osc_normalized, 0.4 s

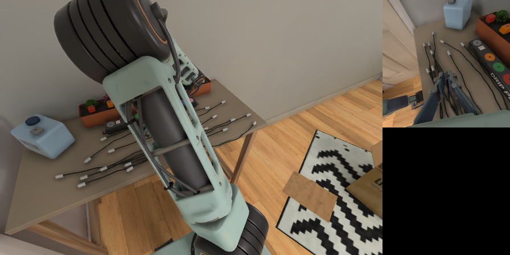R 462 74 872, 11 66 -75, 99 -13 3, 11. Base. Camera -7 100 1348, 63 -30 -71, -43 -90 0

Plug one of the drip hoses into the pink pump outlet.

[-0.081, -0.448, 0.097, -0.148, -0.013, 0.432, 1.00, 0.000, 0.000, 0.000]
